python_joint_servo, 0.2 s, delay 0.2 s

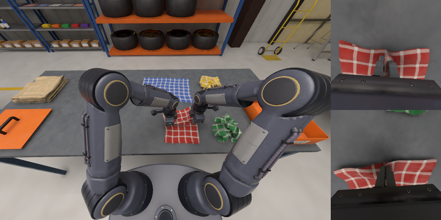R joints -15 28 -10 111 -22 45 -71, 422 -185 855, 0 0 -100, -100 -6 0, 2. L joints -37 46 -5 100 -18 47 -40, 411 -22 840, 0 0 -100, 100 6 0, 10. Torso joints 452. Base. Head 0 52. Camera 48 -1 1459, 61 0 -79, 0 -100 0
right.servo_j([-0.255, 0.486, -0.170, 1.943, -0.388, 0.790, -1.242])
right.gripper.move(0.002)
left.servo_j([-0.647, 0.797, -0.087, 1.741, -0.316, 0.826, -0.694])
left.gripper.move(0.010)
torso.move(0.452)
base.move(0.000, 0.000, 0.000)
head.move(0.000, 0.909)

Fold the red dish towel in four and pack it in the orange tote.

right.gripper.move(0.000)
left.servo_j([-0.652, 0.768, -0.081, 1.732, -0.310, 0.865, -0.698])
left.gripper.move(0.005)
